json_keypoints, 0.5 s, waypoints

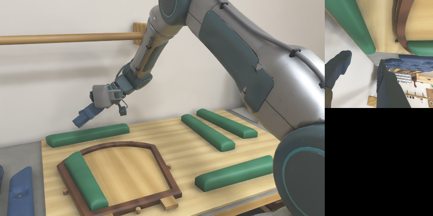R 643 423 105, -6 80 -60, -100 -1 10, 67. Base. Camera -205 245 446, 94 -11 -34, -11 -99 0
{"arm": {"points": [650.5, 327.4, 177.2, 685.8, 423.1, 100.7, 599.7, 422.4, 109.0]}, "base": [0.0, 0.0, 0.000]}

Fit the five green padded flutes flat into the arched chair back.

{"arm": {"points": [717.7, 331.8, 160.5, 728.0, 427.3, 76.6, 645.7, 401.0, 81.2]}, "base": [0.0, 0.1, 0.000]}
